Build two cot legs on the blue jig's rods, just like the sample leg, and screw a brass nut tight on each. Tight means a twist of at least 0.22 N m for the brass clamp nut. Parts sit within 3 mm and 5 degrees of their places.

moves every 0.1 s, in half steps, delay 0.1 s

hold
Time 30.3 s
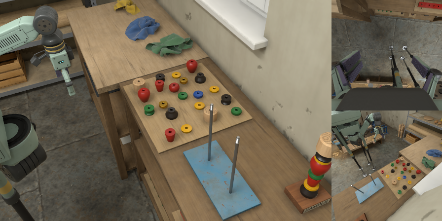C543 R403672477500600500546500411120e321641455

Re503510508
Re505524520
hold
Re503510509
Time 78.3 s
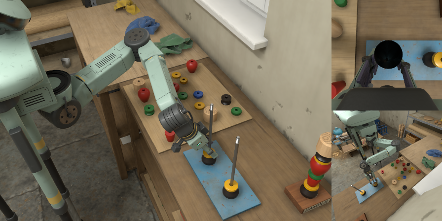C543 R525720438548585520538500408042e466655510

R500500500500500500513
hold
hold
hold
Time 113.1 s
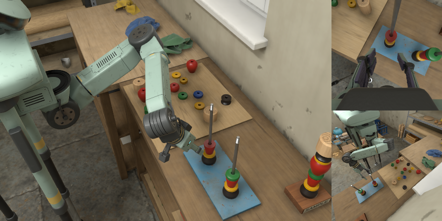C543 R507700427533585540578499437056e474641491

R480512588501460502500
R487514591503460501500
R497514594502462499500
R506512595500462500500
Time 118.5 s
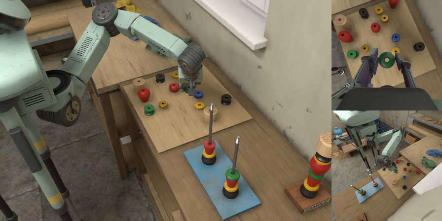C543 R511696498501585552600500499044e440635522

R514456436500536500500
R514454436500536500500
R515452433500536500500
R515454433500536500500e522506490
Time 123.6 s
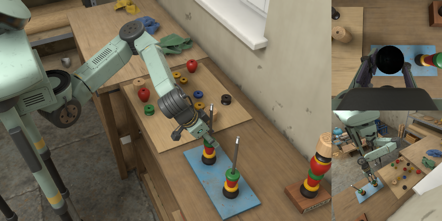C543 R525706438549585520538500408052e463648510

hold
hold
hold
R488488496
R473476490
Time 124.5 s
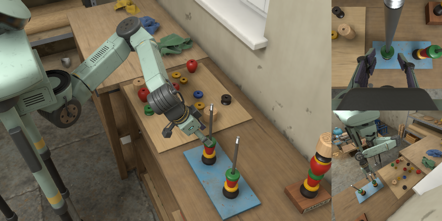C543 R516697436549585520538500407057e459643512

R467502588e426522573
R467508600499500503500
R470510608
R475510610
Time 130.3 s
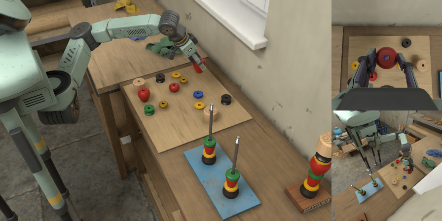C543 R523691527546587520538501408054e411659539

R511456399
R511456399
R511456399
R511456399
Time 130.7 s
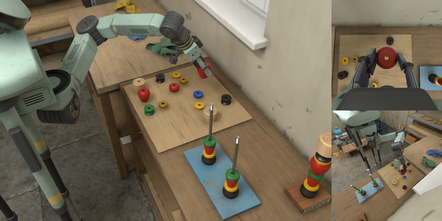C543 R525683509546587520539500408054e419653537

R510458401
R511456397
R510458401
R512456401e563468455
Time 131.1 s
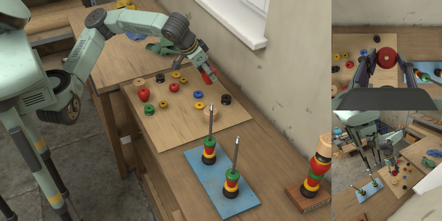C543 R528674487546587520539500408054e431643530

R511456399e576490452
R512458401e573488447
R512458401e561470438
R510456401e553462433
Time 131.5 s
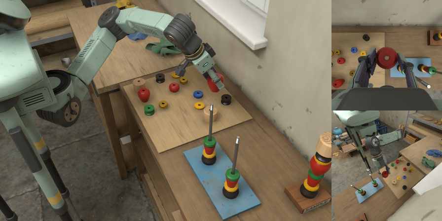C543 R531665465546587519538500408054e447638519

R510458401
R511460399
R511462397e561490419
R509466397e560500418
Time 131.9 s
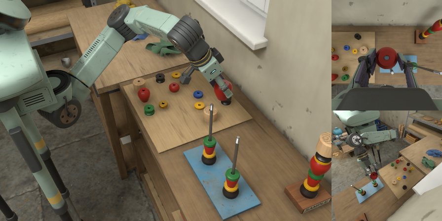C543 R534654440546587520539501408054e462630499

R512474396
R511476392
R511482392
R510490401
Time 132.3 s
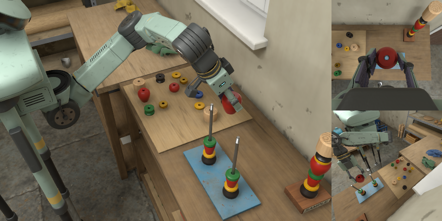C543 R536649421545587520539501408054e469627484

R508494425
R505498454
R503500478
hold
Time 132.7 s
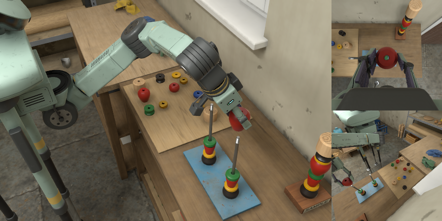C543 R538648403546587519538500408054e474625468

hold
hold
hold
hold
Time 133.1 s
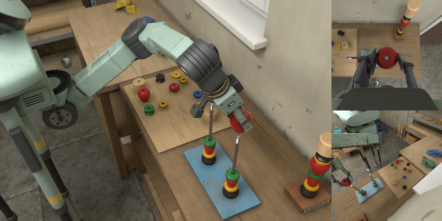C543 R538648403546587519538500408054e474625468

hold
R500514500
R502528499
R502534499
R500534500
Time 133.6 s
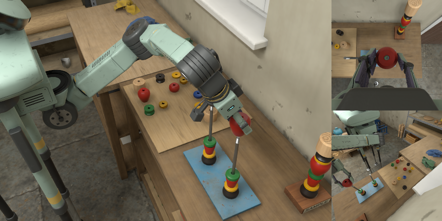C543 R539652403546587519538500408054e474626469

R498526501
R500516500
hold
hold
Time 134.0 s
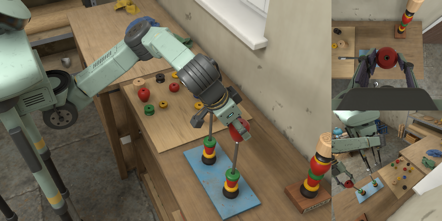C543 R539657403546587519538500408054e475628471

hold
R500512500
R500528500e509516507
R500552500e513528512
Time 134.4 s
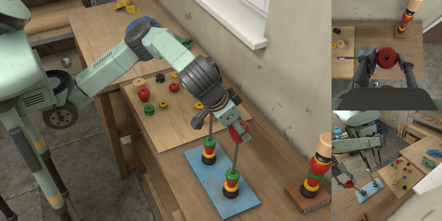C543 R539660403546587519538500408054e476630471

R500572500
R501586502
R500592500
R500594500
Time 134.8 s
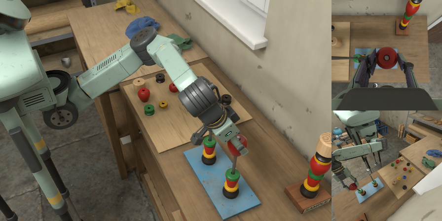C543 R539677403546587519538500408054e479637475

R500590500
R501576502
R501556502
R500538500
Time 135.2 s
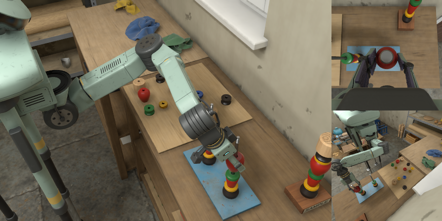C543 R539693403546587519538500408054e481644477

R500524500
hold
hold
R501500502
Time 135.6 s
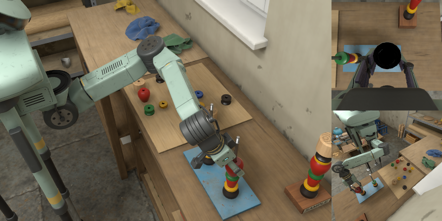C543 R539697403546587519538500408054e482645477

hold
R500500500500500500514
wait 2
R500500500
hold
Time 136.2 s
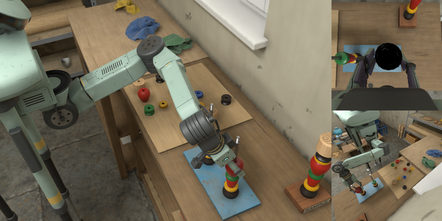C543 R539697403546587519538500408065e482645477

hold
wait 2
R488490496
R476476491
R457460487e495482493
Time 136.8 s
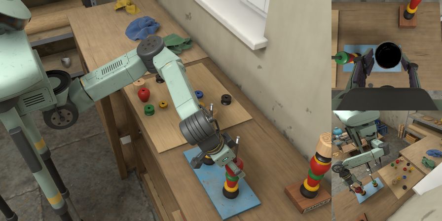C543 R538696403546587519538500408068e481645477

R445454489500498500500e492478496
R446470515500492500500e488480515
R451490547500486500500e483486536
R452508574500480500500e477494555
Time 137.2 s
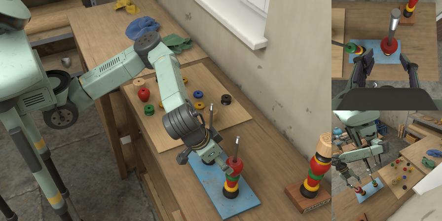C543 R527688402546586520540500409068e480640478

R450514587501476502500e471498567
R448516594501476502500e466500571
R447516597501474502500e461500571
R447518597501474502500e459504570
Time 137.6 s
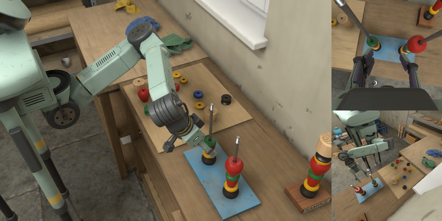C543 R516690419543586527554499416068e473640492

R447518597501474502500e454506569
R447518597501474502500e449508571
R447518597501474502500e444510570
R446516595501476502500e437510569
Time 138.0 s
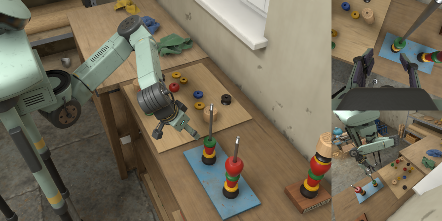C543 R504694440537586534569499428068e462641507

R446516595501476502500e432512566
R447516597501474502500e416492561
R447518597501474502500e400478554
R445516598503474501500
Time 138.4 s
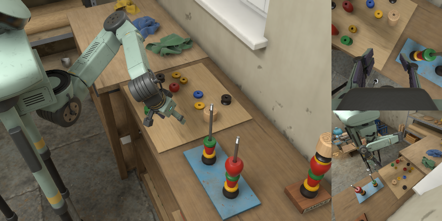C543 R491697462529587541582499443068e441641524

R445516598501474502500
R448516594500474500500
R446516595500474500500
R446516593501476502500e385504528
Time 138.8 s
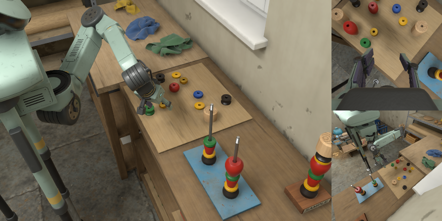C543 R481701480522587545590499457068e424643532

R448516594501476502500e379488513
R451514596501474502500
R452516593501476502500
R456526587502480499500
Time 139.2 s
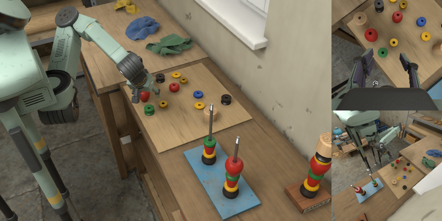C543 R468704503511587548597500477068e393645536

R460536580502482499500
R477536555
R493530530502496499500
R500518513
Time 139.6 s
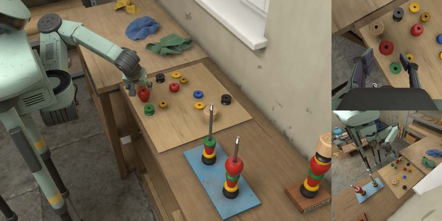C543 R461711517507587549599500487068e380650536

R501506504500500500500
hold
hold
hold
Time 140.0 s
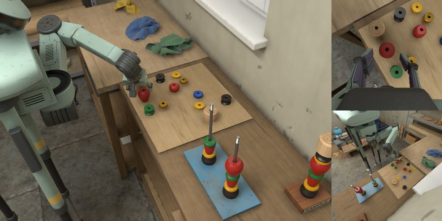C543 R461713518506587549599500487068e380651536

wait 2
R502514506
R503528514
R504542524
R505550528
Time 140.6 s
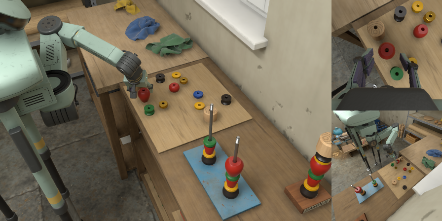C543 R461716520506587549599500487068e380652536

R504540524
R502526516500500500477
R500512506
hold
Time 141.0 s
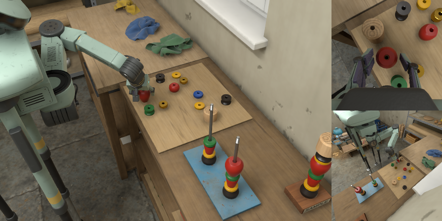C543 R462725525506587549599500487066e379656537

hold
R500500500
hold
hold
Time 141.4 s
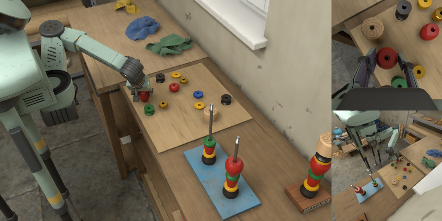C543 R462725525506587549599500487054e379656537

hold
R500484500
R501464497e495490498
R509438488500504500500
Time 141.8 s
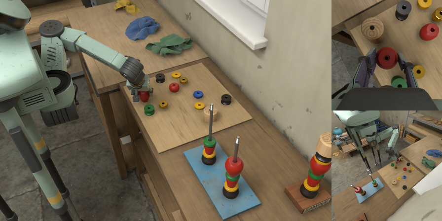C543 R462724525506587549599500487054e379656537

R519422474500510500500
R532420453500516500500
R546432433500522500500
R553442426502524499500
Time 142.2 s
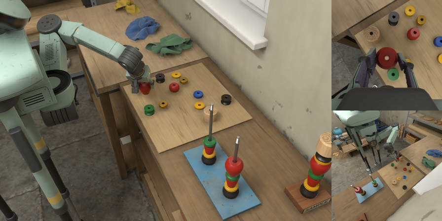C543 R466709519510587549598500480054e382649536

R554444424500526500500
R555444421500528500500
R554444424500528500500
R553444422500526500500e576474486
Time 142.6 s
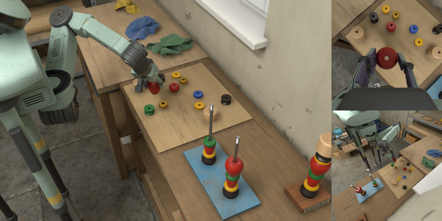C543 R477696503519586547592500462054e398641535

R553444422500526500500
R555444421499528498500
R554444424499528498500
R552444425500526500500
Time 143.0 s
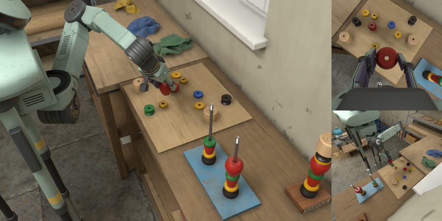C543 R489684487528586542583500444054e415635530

R553442422500526500500e570476465
R553442422499526498500e582502469
R553444422499526498500e582506467
R552446425500526500500
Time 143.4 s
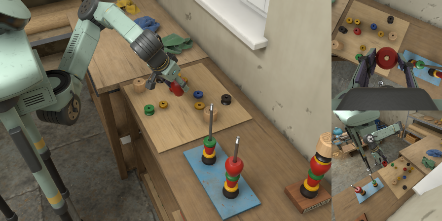C543 R501671470535586536571500429054e431631523

R553444422500528500500
R551444423499526498500
R553444422499526498500e554484447
R552444425499526498500e567506449
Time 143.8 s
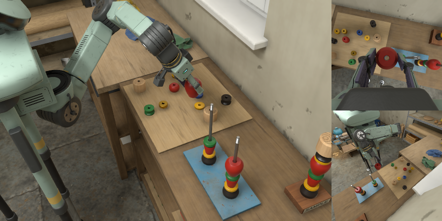C543 R514658452542587527554500416054e448626510

R548450432499524498500e561510451
R535464450499518498500e537500462
R521478469501512497500e517494477
R510488486
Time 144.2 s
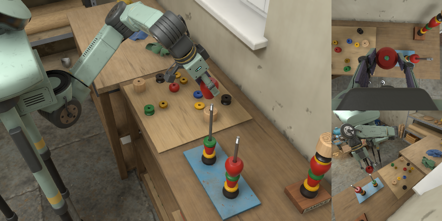C543 R523649440545587520541500409054e456627503

hold
hold
hold
hold
hold
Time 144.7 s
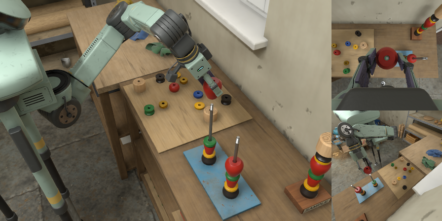C543 R524648438546586520538500408054e457626501

hold
R500514500
R501528497
R502538499
R500536500498500501500
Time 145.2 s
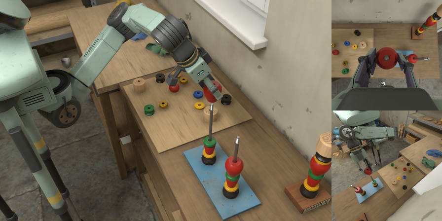C543 R524653438547586520539500408054e458628503

R498526501
R500516500
hold
R500502500
